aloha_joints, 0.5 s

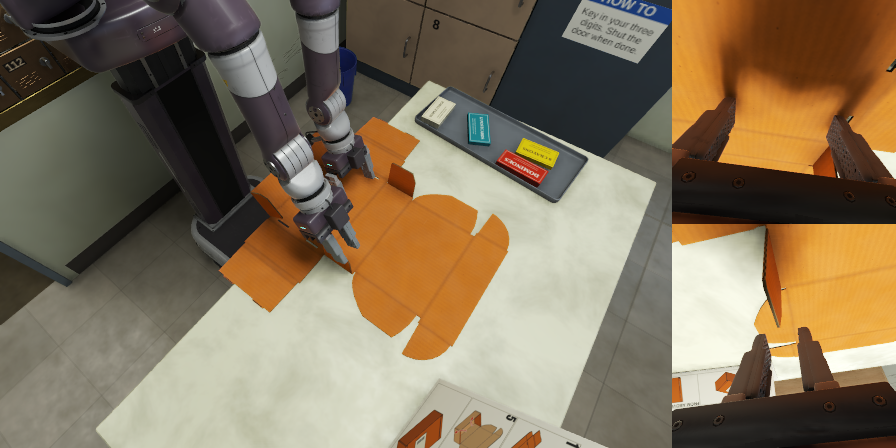R joints -8 64 26 74 16 -16 -8, 581 -131 904, 52 0 -85, 0 100 0, 30. L joints -22 72 29 73 27 -18 -6, 476 54 819, 38 0 -92, 1 100 0, 94. Torso joints 888. Base. Camera 758 -379 1519, -32 39 -86, 79 61 -1
[-0.384, 1.265, 0.513, 1.277, 0.471, -0.311, -0.102, 1.00, -0.143, 1.120, 0.453, 1.289, 0.281, -0.272, -0.146, 0.32, 0.888, 0.000, 0.000, 0.000]

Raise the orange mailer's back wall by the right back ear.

[-0.381, 1.296, 0.507, 1.251, 0.469, -0.308, -0.103, 1.00, -0.136, 1.259, 0.439, 1.174, 0.261, -0.280, -0.133, 0.32, 0.887, 0.000, 0.000, 0.000]
